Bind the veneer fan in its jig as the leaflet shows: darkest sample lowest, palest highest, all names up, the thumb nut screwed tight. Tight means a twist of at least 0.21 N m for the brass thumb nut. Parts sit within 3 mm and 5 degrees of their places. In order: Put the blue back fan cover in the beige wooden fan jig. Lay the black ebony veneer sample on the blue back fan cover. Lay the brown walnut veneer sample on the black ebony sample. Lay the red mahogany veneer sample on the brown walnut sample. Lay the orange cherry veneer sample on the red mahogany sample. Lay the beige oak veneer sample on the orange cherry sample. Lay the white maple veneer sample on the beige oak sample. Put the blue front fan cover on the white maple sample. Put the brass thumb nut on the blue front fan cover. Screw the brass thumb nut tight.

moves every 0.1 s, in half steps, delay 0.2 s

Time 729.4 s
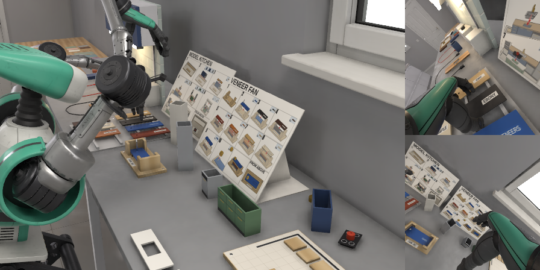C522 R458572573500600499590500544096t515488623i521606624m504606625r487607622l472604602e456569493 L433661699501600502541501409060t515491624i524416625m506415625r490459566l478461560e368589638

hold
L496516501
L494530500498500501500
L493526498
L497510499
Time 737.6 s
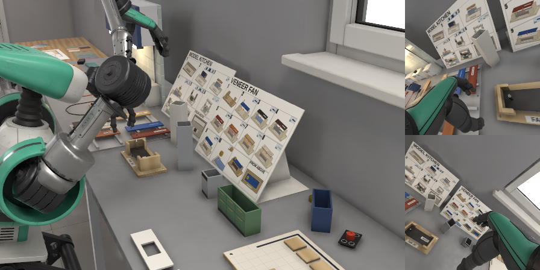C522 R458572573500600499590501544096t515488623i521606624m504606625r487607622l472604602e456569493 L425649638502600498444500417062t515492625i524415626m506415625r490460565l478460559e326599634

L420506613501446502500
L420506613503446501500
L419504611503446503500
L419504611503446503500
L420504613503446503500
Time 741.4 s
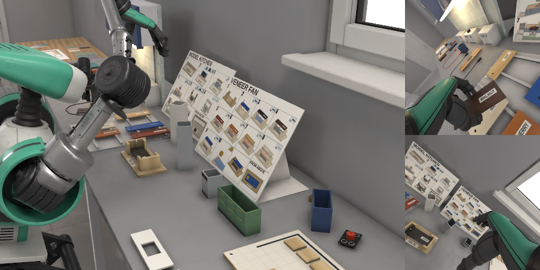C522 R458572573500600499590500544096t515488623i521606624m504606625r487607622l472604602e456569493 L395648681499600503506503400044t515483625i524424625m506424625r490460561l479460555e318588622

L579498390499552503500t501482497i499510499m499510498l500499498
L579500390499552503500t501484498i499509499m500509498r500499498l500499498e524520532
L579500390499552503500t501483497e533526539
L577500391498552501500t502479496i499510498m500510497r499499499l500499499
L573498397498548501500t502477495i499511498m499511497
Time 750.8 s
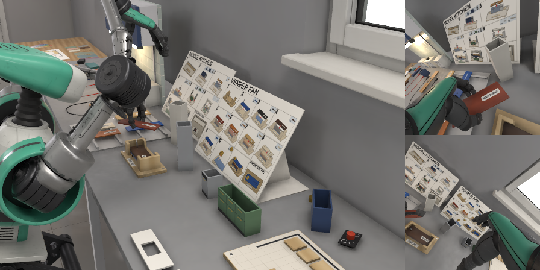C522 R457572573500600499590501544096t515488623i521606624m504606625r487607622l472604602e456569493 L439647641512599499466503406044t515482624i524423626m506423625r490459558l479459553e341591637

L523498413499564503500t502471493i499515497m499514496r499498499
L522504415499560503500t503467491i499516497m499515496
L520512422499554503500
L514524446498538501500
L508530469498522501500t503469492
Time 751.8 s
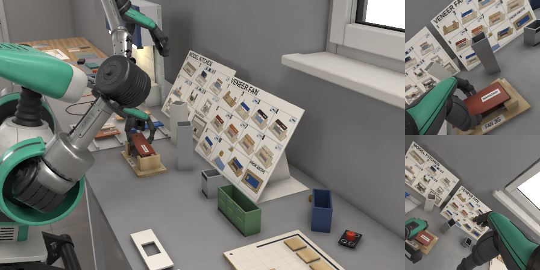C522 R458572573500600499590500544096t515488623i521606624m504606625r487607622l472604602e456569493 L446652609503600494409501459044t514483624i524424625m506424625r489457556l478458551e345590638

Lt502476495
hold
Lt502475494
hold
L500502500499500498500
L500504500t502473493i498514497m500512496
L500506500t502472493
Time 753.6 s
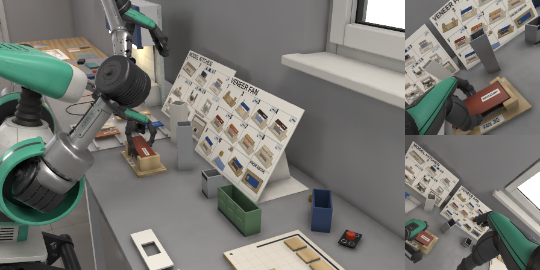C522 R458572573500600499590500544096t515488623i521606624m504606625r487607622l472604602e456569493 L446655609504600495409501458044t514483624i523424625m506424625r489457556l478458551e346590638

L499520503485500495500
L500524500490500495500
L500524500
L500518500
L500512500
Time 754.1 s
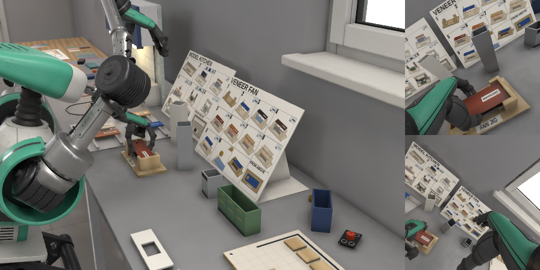C522 R458572573500600499590500544096t515488623i521606624m504606625r487607622l472604602e456569493 L446659609507599485409501458044t514483624i523424625m506424625r489457556l478458551e343597640

hold
L500500500
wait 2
L500502500t501486498i500507499m500506499
Lt500499500i500501500m500501500
L500500500t500501500i500499500m500499500
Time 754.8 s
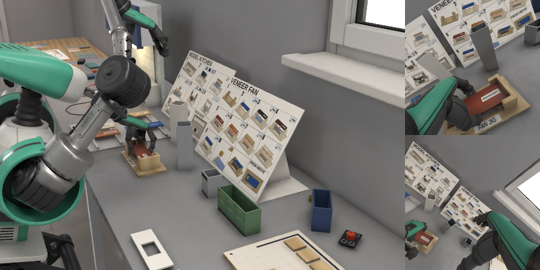C522 R458572573500600499590500544096t515488623i521606624m504606625r487607622l472604602e456569493 L446661609507599485409501458044t514483624i523424625m506424625r489457556l478458551e344598641

L500494500t500501500i500498500m500498500
L500476500t500501500i500498500m500498500
L497458503500496500500t500502500i500497500m500497500
L483440519501480502500t500508500i500493500m500493500r500501504l501502502
L464434537501462504500t501506500i500494500m500495500l500501503
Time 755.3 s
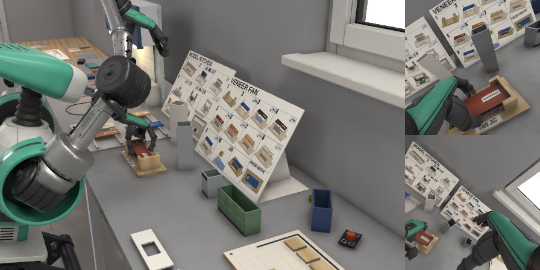C522 R458572573500600499590500544096t515488623i521606624m504606625r487607622l472604602e456569493 L446659609508599485409501458050t514486625i523421625m506421625r489457556l478458551e343598640

L445452559502446506500r500502507l501502506
L431480574503440508500t501500500i500499500m500499500l500500504
L431500579503440509500r500500503l500501502
L436506575505442509500r500500502l500500502e505654513
L432510576505440509500r500500502e510634498
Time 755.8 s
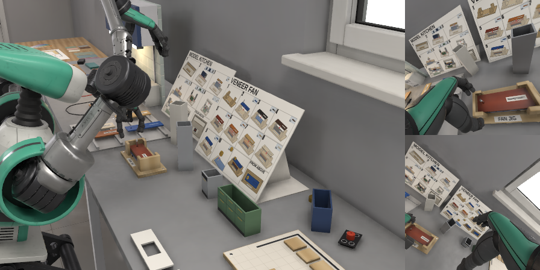C522 R457572573500600499590500544096t515488623i521606624m504606625r487607622l472604602e456569493 L435648622510599489432499426061t515492625i523415625m506416625r490459563l478460556e335608641

L425512581504436511500e496586489
L426508578503438509500r500500502l501500501e480538486
L433504574505444509500r500501501e474504488
L439508567505450509500e469482490
L449506559505454507500l500501501e470464494
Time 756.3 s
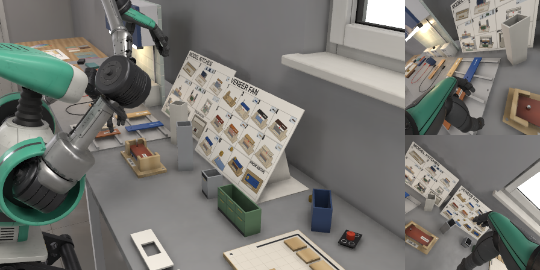C522 R458572573500600499590500544096t515488623i521606624m504606625r487607622l472604602e456569493 L420650640509599495473497404061t515491625i523415625m506415625r490459565l478460558e335638640

L457506550503460508500e471454496
L460504547502462506500e477454496
L458514549502460506500e481460494
L454534553505452507500e482468496
L459548545505456507500e488480496
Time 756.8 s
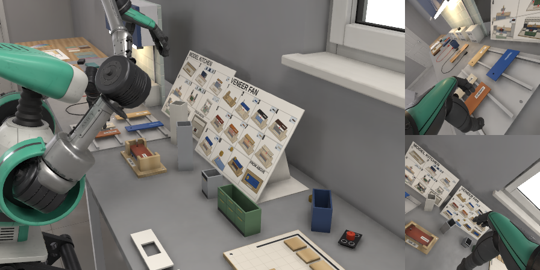C522 R458572573500600499590500544096t515488623i521606624m504606625r487607622l472604602e456569493 L406651655505600499515499401061t515491625i523415625m506415625r490460566l478461559e327631638

L477552525502470506500
L492538507501486502500
L498518501
hold
L499500498500500500500
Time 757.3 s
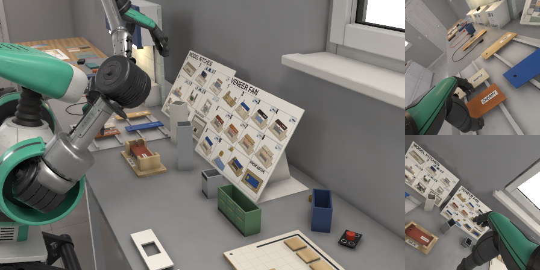C522 R458572573500600499590500544096t515488623i521606624m504606625r487607622l472604602e456569493 L399661663501600502540501408061t515491625i523415625m506415625r490460566l478461559e325627637

hold
hold
L500500500
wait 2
L498514501500498500500
L498526501500496500500
L498522501
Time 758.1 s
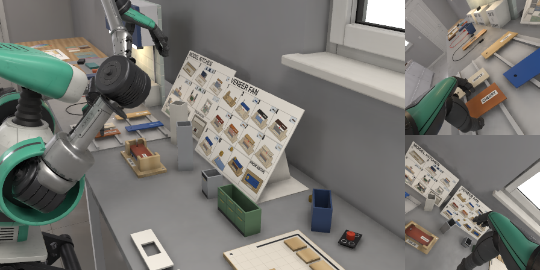C522 R458572573500600499590500544096t515488623i521606624m504606625r487607622l472604602e456569493 L399662663501600502540501409061t515491625i523415625m506415625r490460566l478461559e324627637

L498508501
hold
hold
hold
L499500498t500495500i500506500m500505500
L499502498t500489500i500511500m500511500
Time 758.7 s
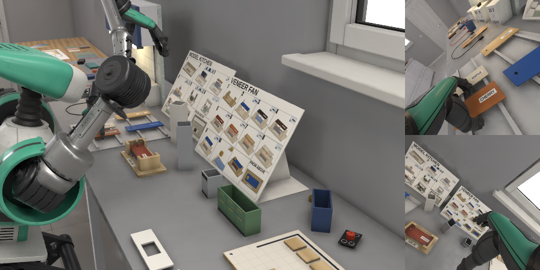C522 R458572573500600499590500544096t515488623i521606624m504606625r487607622l472604602e456569493 L399666663501600502542501409061t515491625i523415625m506415625r490460566l478461559e324627637

Lt500489500i500511500m500511500
L500496500t500490499i500504500m500505499r500500499l501500499
L500478500502502499500t501476495i499510498m500509497r500500497l501499498
L504456499503506501500t503460487i498518496m500516494l501500497
L511430490501524502500t504459485i498521495m500519493r500500497l501500497
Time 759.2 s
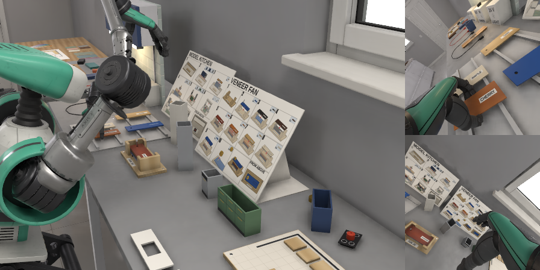C522 R458572573500600499590500544096t515488623i521606624m504606625r487607622l472604602e456569493 L399665663501600502542501409046t515484625i524423626m506423625r490460566l479461559e324627637

L523416477501542502500t504458484i498524494m499523492r500500497l501500498e504490505
L542432451501556502500t504460485m499522493l501499498e511484507
L560460427501562504500t504463488i498522495m499520494r500500497l500500498
L573482414500566504500t503468490i499518496m500517495l500500498
L576492412500566504500t503472493i499515497m500514496r500499497l500500498
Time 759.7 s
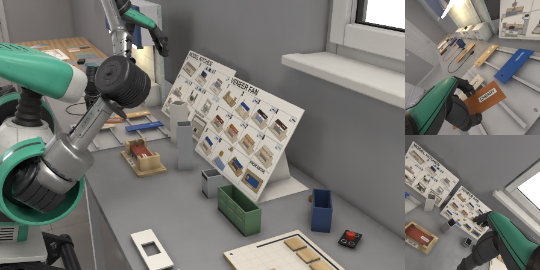C522 R457572573500600499590500544096t515488623i521606624m504606625r487607622l472604602e456569493 L403650658500600503518503402043t515482624i523423625m506423625r490460561l479461555e325625637

L578496410500566504500t502477495i499513498m500512497r500499497l500499498
L578498410499566503500t502481496i499511498m499510498
L576498410499566503500t501483497i499509499m499509499r500499498l500499499
L576496410499566503500m499509498l500499499
L576496410501566502500t502477495i499512498m500512497r500498499
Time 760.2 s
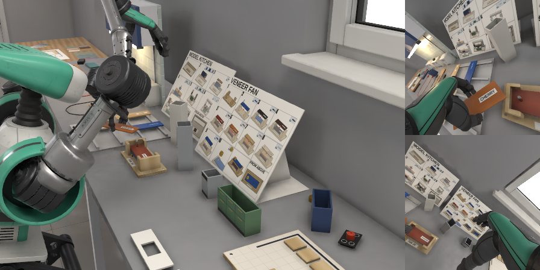C522 R458572573500600499590500544096t515488623i521606624m504606625r487607622l472604602e456569493 L424648634497600505457503410045t516483624i524424625m506423625r490460557l479460552e336619642

L576498410499564503500t502472493i499515497m500514496l500499499
L573504415499560503500t502470492i499516497m500515496
L566512425498554501500t502469492e563480503
L545526447498538501500
L524534472497522499500i498515497r499499499
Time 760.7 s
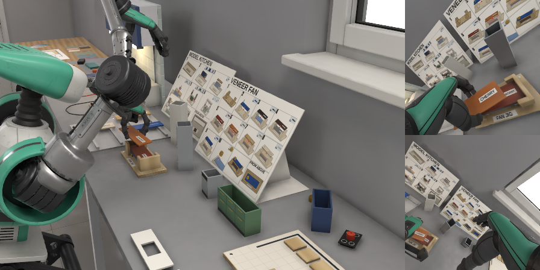C522 R458572573500600499590500544096t515488623i521606624m504606625r487607622l472604602e456569493 L441647615496600507419502442044t516483624i524424625m506424625r490458556l478458551e352609645

L507524491t503471493m499514496
Lt503472493i498514497m499513496
Lt503473494i499513498
Lt502474494m500512497
hold
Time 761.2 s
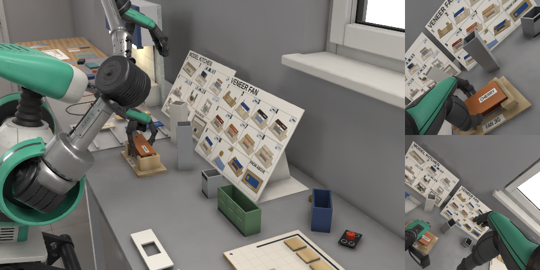C522 R457572573500600499590500544096t515488623i521606624m504606625r487607622l472604602e456569493 L447653607498600507409501458044t516483624i524424625m506424625r489457556l478458551e357609645

L500500500
hold
Lt501475495
Li498512498
L500500500m499511497
L501504502t502476495
L501506502
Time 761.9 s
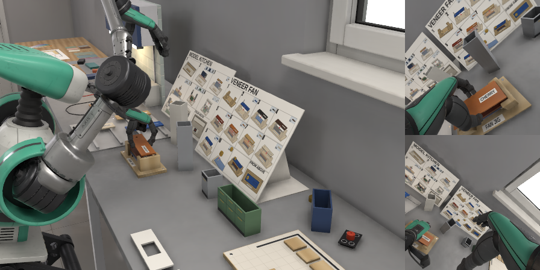C522 R458572573500600499590500544096t515488623i521606624m504606625r487607622l472604602e456569493 L447653607498600507409501458044t516483625i524424626m507424625r489457556l478458551e357609645

L498506501503500501500t502475494e501490497
L500508500e505486496
L499508498t502473493i499514497m500512496
L500508500t502472493m500513496
hold
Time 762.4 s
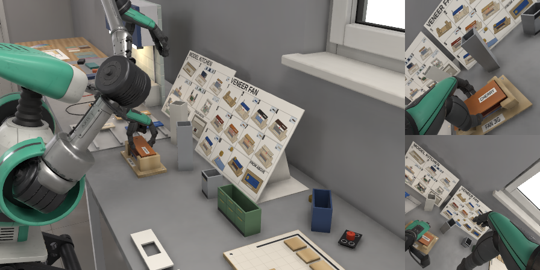C522 R458572573500600499590500544096t515488623i521606624m504606625r487607622l472604602e456569493 L447655608497600508409501458044t516483625i523424626m506424625r489457556l478458551e357608645

L500502500
hold
hold
hold
L498504501490500497500
L499512503485500493500
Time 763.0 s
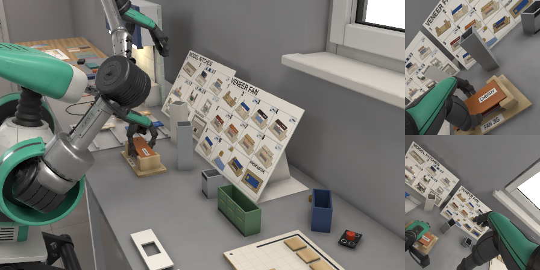C522 R458572573500600499590500544096t515488623i521606624m504606625r487607622l472604602e456569493 L447656608497600508409501458044t516483624i523424625m506424625r489457556l478458551e357608645

L499520503487500494500
L498522501
L499516498t502473494
hold
L500502500
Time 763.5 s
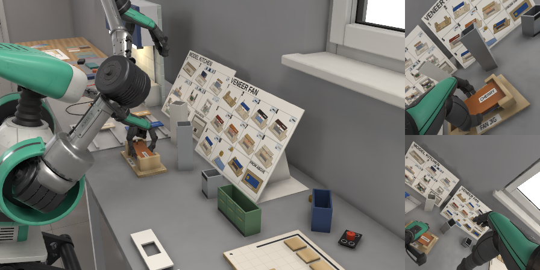C522 R457572573500600499590500544096t515488623i521606624m504606625r487607622l472604602e456569493 L447660608500600501409501458044t516483624i523424625m506424625r489457556l478458551e353611645

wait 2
L500502500t501480496i500510499m500509498
Lt500493499i500503499m500503499
L500500500t500501500i500499500m500499500
L500494500t500501500i499499500m500499500
L500478500498498501500t500502500i500498500m500498500
L498460507500494500500t500502500i500498500m500498500
L495442532500482500500t500505500i500495500m500494500r500501501l500501501
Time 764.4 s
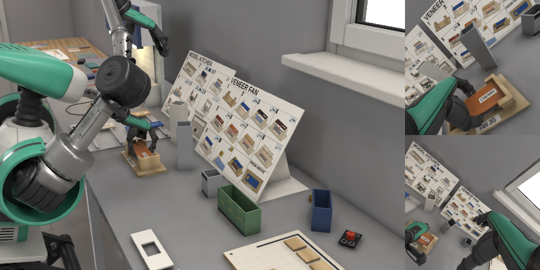C522 R458572573500600499590500544096t515488623i521606624m504606625r487607622l472604602e456569493 L447659608500600501409501458048t516486625i523422625m506423625r489457556l478458551e353611646

L487438564500470500500t500506500i500494500m500494500r500501502
L480458597500458500500t500504500r500502506l501502505
L475486618502452499500r500501504l501501504
L473502629502450499500m500499500r501502504l501501506
L472506632502448499500r500501505
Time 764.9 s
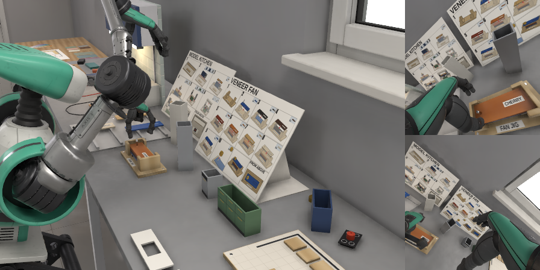C522 R458572573500600499590500544096t515488623i521606624m504606625r487607622l472604602e456569493 L444648622501600500421501438060t515492625i523416625m506416625r490459559l478460554e349610645

L472506632503448501500l501501504
L471506630503448501500r500499503l500500502
L474504631503448501500r500500502
L472506632502448499500r500500501
L472506632502448499500t500499500e512502504
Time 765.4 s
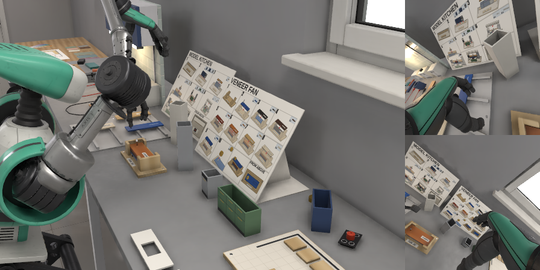C522 R458572573500600499590500544096t515488623i521606624m504606625r487607622l472604602e456569493 L438649651501600500452501413061t515492625i523416625m506415625r490460565l479461559e342615644

L472506632504448499500e520498508
L474506631504448500500e531492508
L474502631504448500500e536486510
L472504632504448500500
L473508629504450499500
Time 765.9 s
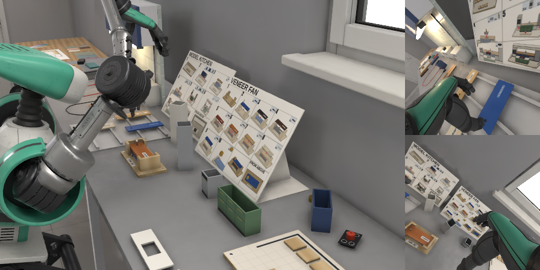C522 R458572573500600499590500544096t515488623i521606624m504606625r487607622l472604602e456569493 L430650687501600501499501400060t515491625i523416625m506415625r490460566l478461559e344615645

L476526615502452499500
L480542597503458501500
L488550560504470500500e546492502
L494546525504484500500e524492502
L498528505
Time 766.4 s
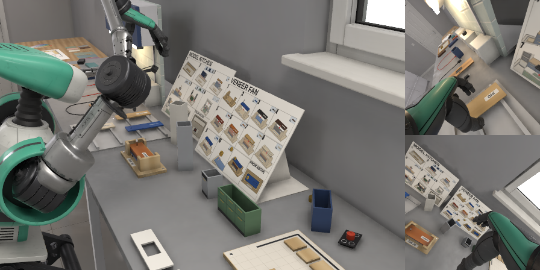C522 R458572573500600499590500544096t515488623i521606624m504606625r487607622l472604602e456569493 L423657716501600501538500408060t515491625i523416625m506415625r490460566l478461559e358611646

L500510500502498499500
L502500499
hold
hold
hold
L501506497
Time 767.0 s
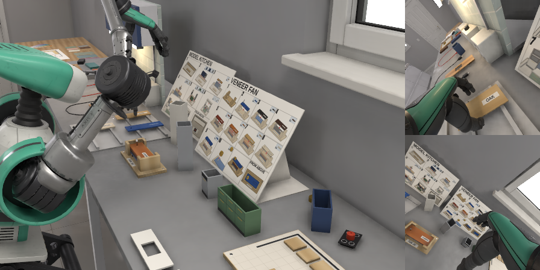C522 R458572573500600499590500544096t515488623i521606624m504606625r487607622l472604602e456569493 L423662717501600502542501409060t515491625i523416625m506415625r490460566l478461559e361610646

L500512496498500501500
L500518496
L501518497
L500514500
hold
hold
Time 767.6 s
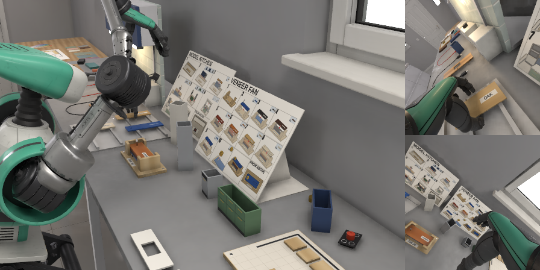C522 R458572573500600499590500544096t515488623i521606624m504606625r487607622l472604602e456569493 L423664716501600501542501409060t515491625i523416625m506415625r490460566l478461559e362611646

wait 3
L499500498t500498500i500503500m500503500
Lt500492500i500509500m500508500
L500500500t499489500i500511500m500511500
L502496499t500490499i500504500m500504499r500500499l501500499
L502480499500502500500t501476495i499510498m500510497r500500497l501500498
